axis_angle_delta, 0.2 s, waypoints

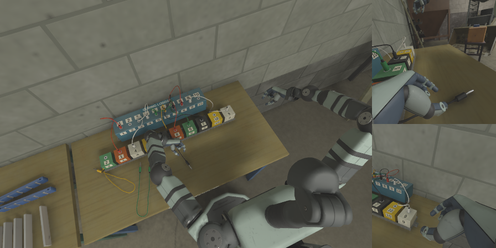R 506 -304 1070, 7 57 -82, 99 -13 -1, 16, tips 12 19 104, 13 59 105, 5 36 62, -8 34 56. L 505 179 850, -65 -14 -75, -20 98 -1, 15, tips 13 -20 104, 13 -59 105, 6 -37 62, -9 -33 56. Base. Camera 124 234 1915, 45 -13 -89, -39 -92 -6

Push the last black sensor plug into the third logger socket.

right position: 0.0 0.0 0.0; thumb: 0.0 0.0 0.0; index: 0.0 0.0 0.0; middle: 0.0 0.0 -0.1; ring: 0.0 0.0 0.0
left position: -0.5 -0.1 -0.1; rotation: 0.09 0.16 0.98 0.3; thumb: 0.0 0.0 0.0; index: 0.0 0.0 0.0; middle: 0.0 0.0 0.0; ring: 0.0 0.0 0.0
